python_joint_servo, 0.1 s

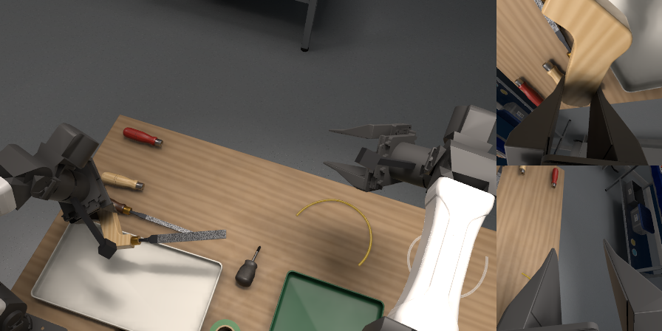R joints -5 16 67 69 33 68, 451 -171 323, 33 82 -48, 70 13 70, 50. L joints 16 -19 126 52 95 61, 301 206 105, 38 -2 -92, -67 69 -29, 30. Camera 22 -158 935, 49 15 -86, 33 -94 3
right.servo_j([-0.095, 0.287, 1.165, 1.211, 0.568, 1.193])
right.gripper.move(0.050)
left.servo_j([0.283, -0.336, 2.194, 0.902, 1.662, 1.073])
left.gripper.move(0.030)

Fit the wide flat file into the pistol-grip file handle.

right.servo_j([-0.113, 0.299, 1.162, 1.206, 0.585, 1.201])
left.servo_j([0.313, -0.345, 2.236, 1.017, 1.754, 1.060])
left.gripper.move(0.020)
